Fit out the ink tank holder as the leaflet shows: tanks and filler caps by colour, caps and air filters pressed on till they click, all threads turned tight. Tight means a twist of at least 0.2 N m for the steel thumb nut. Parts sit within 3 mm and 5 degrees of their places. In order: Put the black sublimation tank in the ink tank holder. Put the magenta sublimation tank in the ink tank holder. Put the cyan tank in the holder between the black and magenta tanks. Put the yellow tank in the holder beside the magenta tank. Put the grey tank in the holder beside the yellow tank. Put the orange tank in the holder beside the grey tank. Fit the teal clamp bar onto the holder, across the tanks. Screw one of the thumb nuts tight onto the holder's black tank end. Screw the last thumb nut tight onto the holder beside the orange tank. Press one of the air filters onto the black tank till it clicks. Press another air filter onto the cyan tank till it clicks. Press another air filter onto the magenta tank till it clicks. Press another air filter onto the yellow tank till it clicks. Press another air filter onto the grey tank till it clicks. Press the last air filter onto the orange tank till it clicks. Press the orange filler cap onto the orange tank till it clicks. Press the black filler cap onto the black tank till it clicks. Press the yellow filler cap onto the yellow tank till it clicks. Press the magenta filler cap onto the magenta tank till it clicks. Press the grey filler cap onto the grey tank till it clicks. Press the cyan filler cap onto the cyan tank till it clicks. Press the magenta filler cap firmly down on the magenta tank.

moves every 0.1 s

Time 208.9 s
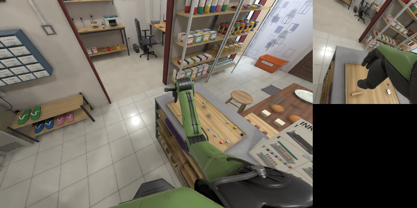C549 R534628374503600499508500600041t515519625i524575625m506575625r490540566e548621290

B516500500
B505500501
B500500505
B499500508
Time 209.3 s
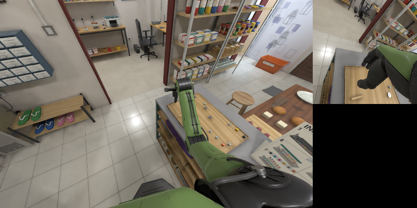C549 R534628375503600500508500600041t515519625i524575625m506575625r490540566e547621293

hold
hold
hold
hold
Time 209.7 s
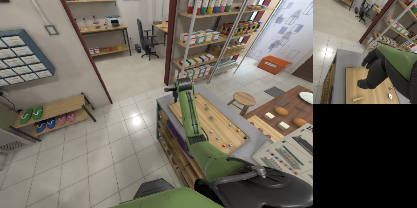C549 R534628375503600500508500600041t515519625i524575625m506575625r490540566e547621293

hold
hold
hold
R518507504499506499500
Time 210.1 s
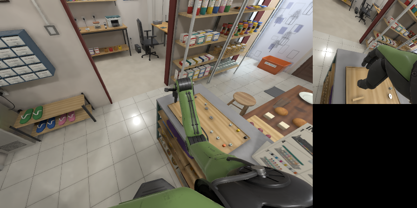C549 R534628375503600500509500600041t515519625i524575625m506575625r490540566e547621293

R537513508497512498500
R552518511496516497500
R558519512497518497500
R561519511498519497500
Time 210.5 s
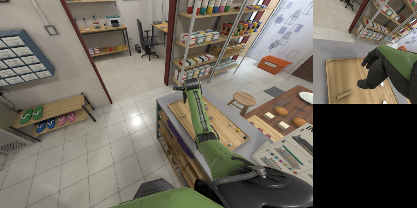C549 R556636379506600493532504595041t515519625i524575625m506575625r490540566e558619294

R562519510499519498500
R562518508500520498500
R563518507502520499500
R564518506503520499500
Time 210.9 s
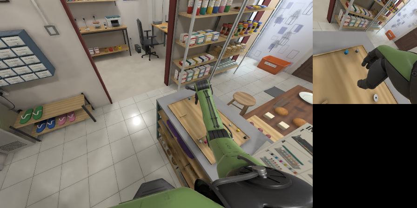C549 R582644383505600492558503581041t515519625i524575625m506575625r490540566e570614295

R563519504504520500500
R559519503506521501500
R551520502507520502500
R530524499505512502500
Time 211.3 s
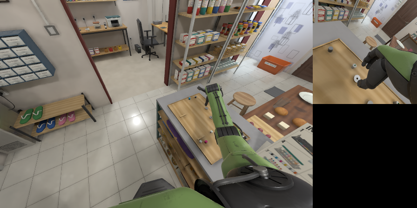C549 R605652385501600499579500562041t515519625i524575625m506575625r490540566e578609296

R509525497503504501500
R499518496501500501500
R498506498
hold
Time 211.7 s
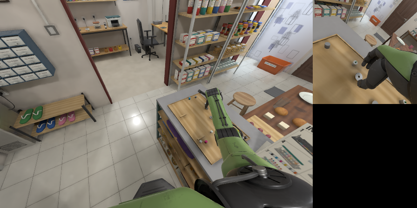C549 R605658384500600500579500561041t515519625i524575625m506575625r490540566e578610294

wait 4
R499499500
hold
hold
hold
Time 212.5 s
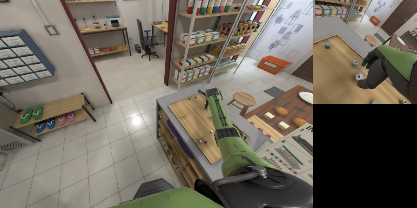C549 R605658384500600500579500561041t515519625i524575625m506575625r490540566e578610294

R499508499500499500500t500504500i499499500m500499500
R499516498500498500500t501509499i499496500m500497500r500500499
R500519498500497500500t500508500i500493500m500493500r500500501
R500516499500497500500t500512500i500488500m500488500
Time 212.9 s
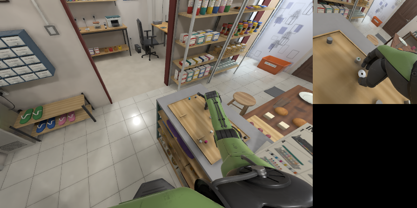C549 R605664383500600500577500563028t515526624i524569625m506570625r490540566e577611294

R500510500i500489500m500488500r500500501
Rt500503499i500499499m500499499r500500499
Rt501510496i499497498m500498498r500500497
Rt502517494i499494497m500495497
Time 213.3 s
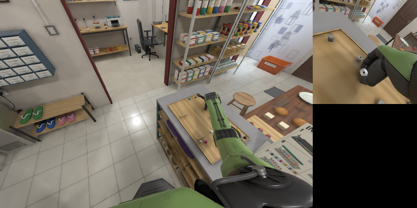C549 R605666383500600500577500564019t515531624i524565625m506565625r490540565e577611294

R500501500r500500497
Rt502514496i499492498r500500497
Rm499494498r500500497
R500498500r500500497
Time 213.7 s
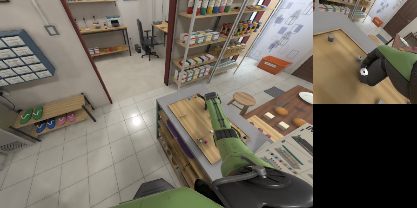C549 R605666383500600500577500564017t515532624i524565625m506564624r490540561e577611294

R500486500500502500500t502514496m500493498r500500497
R500474500500504500500
R500478500500504500500i498491498m500494498r500501497
hold
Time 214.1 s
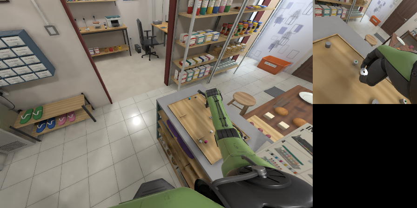C549 R605658383500600500580500561017t515532624i524565625m506564625r490541557e578610294

R500499500500500500500
Rr500501499
R497498499500499499500
R482488496497492498500
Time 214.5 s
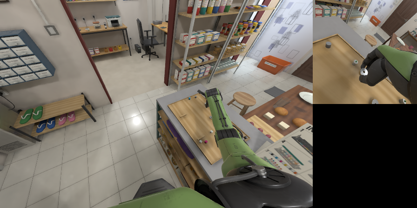C549 R603658383501600499578500562017t515532624i524565625m506564625r490542556e578610293

R464478493494485496500
R450473491493481496500
R444474489493480497500
R442475488495480498500
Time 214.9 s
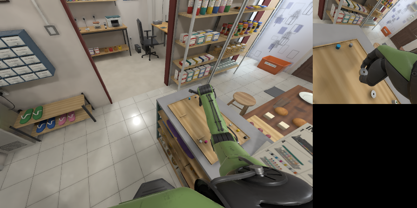C549 R583647379507599492559503581017t515532624i524565625m506564625r490542556e574615291

R442476487497480499500
R442476486498481500500
R442475485499481501500
R442475484501481502500
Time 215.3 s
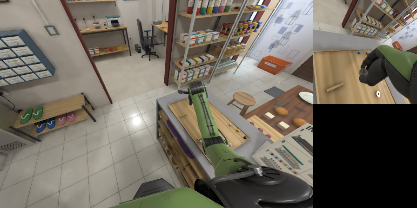C549 R560636372510599493534503594017t515532624i524565625m506564625r490542556e566620289

R444476483502482502500
R451479484503484503500
R461483486503487503500
R476490492
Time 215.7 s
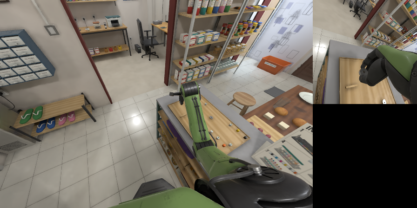C549 R542628366508600499514500599017t515532624i524565625m506564625r490542556e556624288

R490497498500497501500
hold
hold
Rt500514496r500501500
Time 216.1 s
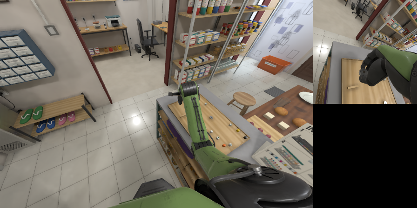C549 R541628366507600499512500599017t515532624i524565625m506564625r490542556e554624288

R499499499
B500500499
B500500494
B500500486
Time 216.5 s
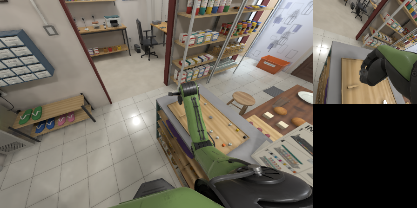C549 R541628366507600499512500599017t514532624i524564625m506564625r490543556e554624288

B500500478
R501500500 B500500471
B500500465
B500500458
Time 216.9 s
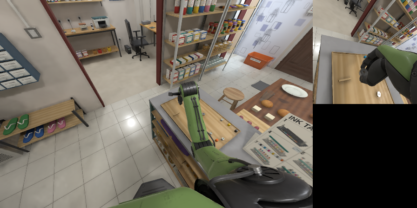C549 R541628366507600499513500599017t514532624i524564625m506564625r490543556e553624288

B500500451
R501499499t503514496i499491497 B500500445
B500500440
B500500435
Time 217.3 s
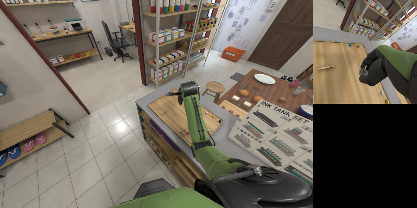C549 R541628366507600499513500599017t515532624i524564625m506564625r490543556e552624289

B500500430
B500500426
R501500500500500500500 B500500422
B500500419
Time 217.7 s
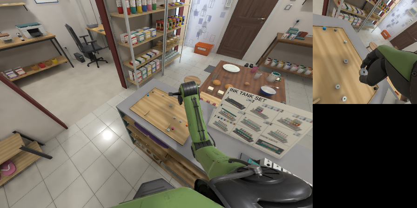C549 R541628366508600499513500599017t515532624i524564625m506564625r490543556e552624289

B500500416
B500500415
B500500413
B500500413
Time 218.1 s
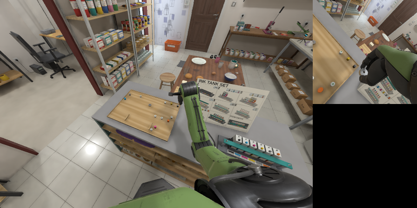C549 R541628366508600499513500599017t515532624i524564625m506564625r490543556e552624289

B500500413
B500500413
B500500415
B500500417
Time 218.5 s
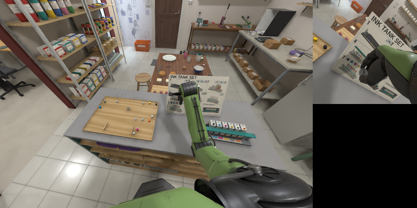C549 R541628366507600499513500599017t515532624i524564625m506564625r490543556e552624289

B500500419
B500500422
B500500426
B500500431
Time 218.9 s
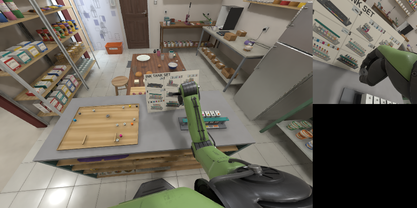C549 R541628366507600499513500599017t515532624i524564625m506564625r490543556e552624289

B500500436
B500500441
R499500500 B500500446
B500500452
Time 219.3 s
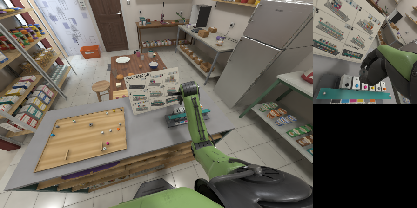C549 R541628366507600499513500599017t515532624i524564625m506564625r490543556e553624289

B500500459
B500500466
B500500473
B500500479
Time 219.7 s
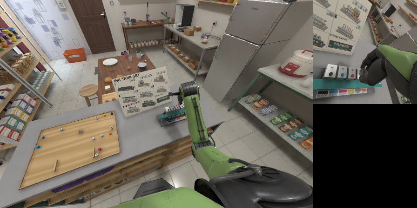C549 R541628366507600499513500599017t515532624i524564625m506564625r490543556e553624288

Ri498490497m501495498 B500500487
R499500500 B500500494
hold
hold
hold
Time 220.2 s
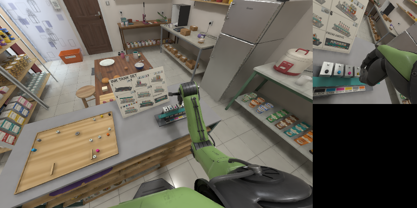C549 R541628366507600499513500599017t515532624i524564625m507564625r490543556e554624288

R482500492501494501500
R463500484502487503500
R449501477503483504500
R445502474503481505500
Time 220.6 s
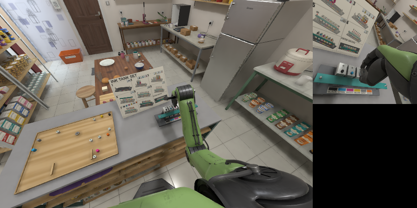C549 R528628361504600503497498600017t515532624i524564625m507564625r490543556e545628283

R447508475503481504500
R454516478502483504500
R470523486501489502500t503515495m500496498
R485526494500495501500
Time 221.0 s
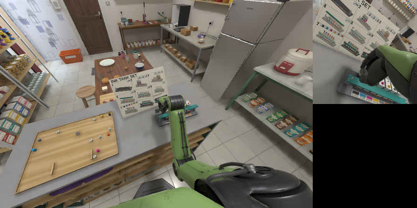C549 R510634353498600506474494596017t515532624i524564625m507564625r490543556e532633271

R495518499
hold
R500500500
hold
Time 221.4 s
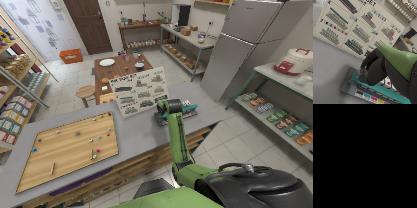C549 R509639352498600506473494596017t515532624i524564625m507564624r490543556e531634268

R500501500
R500506500
R500511500499501501500
R500513500
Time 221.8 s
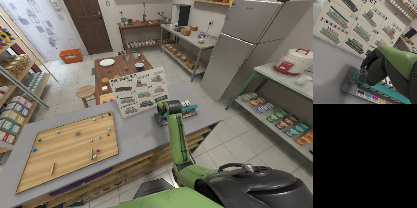C549 R509641352497600505474494596017t515532624i524564625m507564624r490543556e531634267

R500511500500501501500
R500507500
R500503500
R500502500
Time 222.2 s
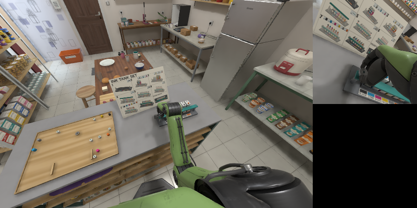C549 R509645352497600505475494597017t515532624i524564625m507564624r490543556e532635266

R500503500
R500503500
R500503500
hold
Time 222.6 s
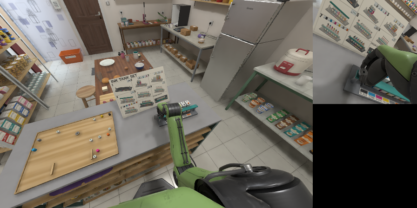C549 R509646352497600505475494597017t515532624i524564625m507564624r490543556e532635265

R500501500
hold
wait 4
R501500500
hold
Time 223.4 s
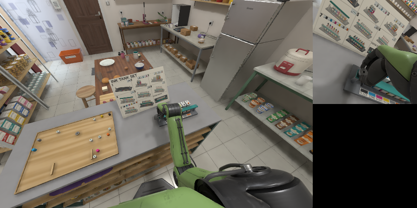C549 R509646352497600505475494597017t515532624i524564625m507564624r490543556e532635265

hold
hold
R500502500499500500500
R500504500499501500500
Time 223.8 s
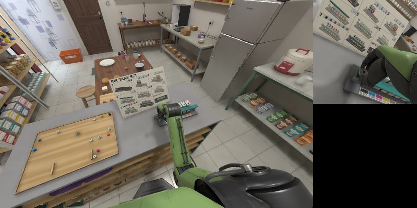C549 R509646352497600505475494597017t515532624i524564625m507564624r490543556e532635265

R501503500
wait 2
Rt501507498i498494498m500498499
Rt500499500i500499500m500499500
Rt500498500i500501500m500501500
Rt500497500i500502500m500503500
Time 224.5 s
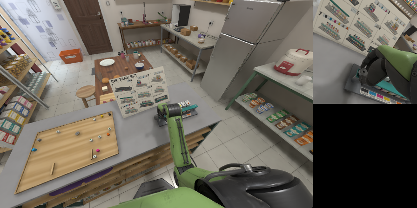C549 R509647352497600504476495597020t515530624i525566626m507565625r490543556e533635265

Rt500497500i500503500m500503500
Rm500503500
Rm500500499
R499500500t500498500m500499500r500499502
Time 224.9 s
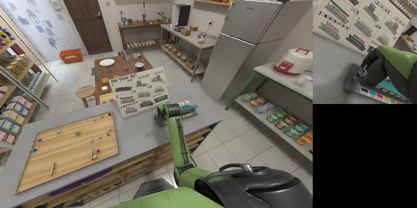C549 R509647352497600504476495597025t515528624i525569626m507568624r490543556e533635265

R493500496499496499500i499500500m500500501r500498506
R482500489496490497500t500498501m500501501r500497507
R487500490496491497500r500499505
R506500499498501498500t500499500r500500503
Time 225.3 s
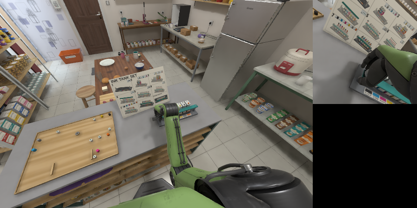C549 R506647349500600500467500594029t515525625i524569626m507571626r490541563e529634265

R523499506500509499500
R531500507500512500500m499495499r500500501
R523500512500509500500
R505500523i499495499
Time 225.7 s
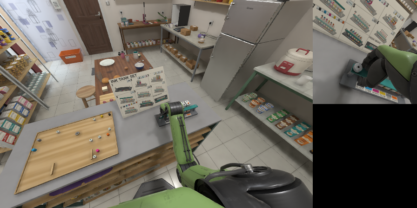C549 R514647354500600500479500598028t515525624i524569626m506567625r490541564e535634267

R489499521500498500500m500501500
R482500503500494500500
R479500492500492500500
R476499496500491501500
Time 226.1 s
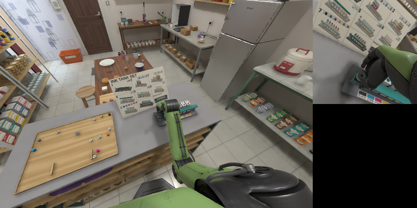C549 R507647355500600500471500596034t509519624i524568625m506569625r490541564e531633271

R478499494500492501500t508505500
R488499481500495501500t509510500
R504500478500500500500t505510499
R519500490500506500500t500502500r500500501
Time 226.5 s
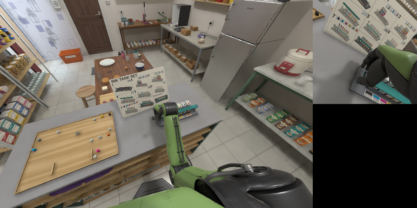C549 R505647349500600500467500594027t518527624i524568625m507569625r490541564e528634266

R528500503500510500500t498499500
R532501507500512499500
R522501512500509499500m499494499
R505500522500503500500t499499500m500498500
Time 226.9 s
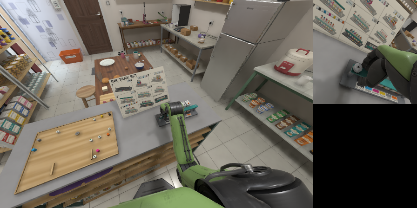C549 R514647354500600500480500598028t516526624i524569625m506568625r490541565e536634267

R489499520500498500500
R482500503500494500500m500501500
R479500493500492500500
R475499496500491501500
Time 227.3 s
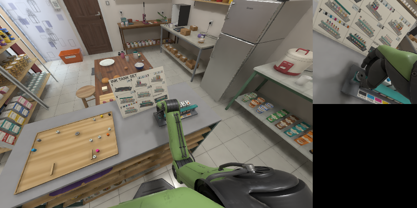C549 R507647355500600500471500596034t509519624i524568625m506569625r490541565e531633271

R478499494500492501500t507504500
R488500481500495500500t509509500
R504501479500500500500t505509499
R519500491500506500500t500502500
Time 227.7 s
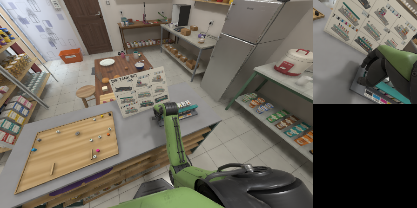C549 R505647349500600500467500594027t518526624i524568625m506569625r490541565e528634266

R528499503500510500500r500499501
R531500506500512499500t498498500
R522501512500509499500m499495499
R505501523
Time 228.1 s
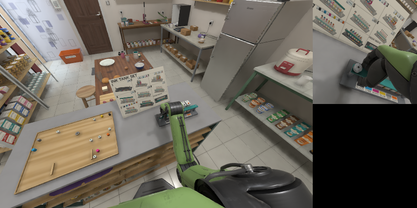C549 R514647354500600500480500598029t516525624i524569625m506569625r490540566e536634267

R490499521500498500500
R482499503500494500500
R478500492500491500500m500501500
R475500496500491501500t504502500
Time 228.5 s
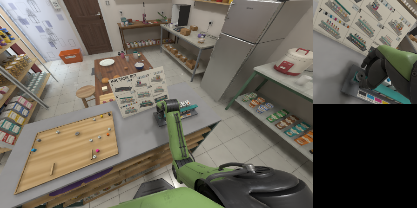C549 R507647355500600499470501595035t509519624i524568625m506569625r490540566e531633271

R478499494500492501500t507505500
R489499481501495501500t507510500
R505501478500500500500t504509499
R519500490500506500500t500502500
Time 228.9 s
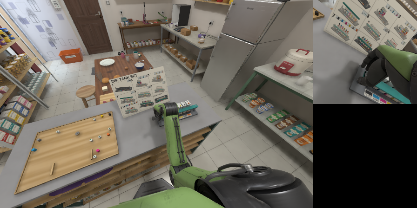C549 R505647349500600500467500594027t517527624i524568625m506570626r490540566e528634265

R527499503500510500500t499499500
R531501507500512499500t498498500m500496499
R522501513500509499500m500494499
R505500523m500498500
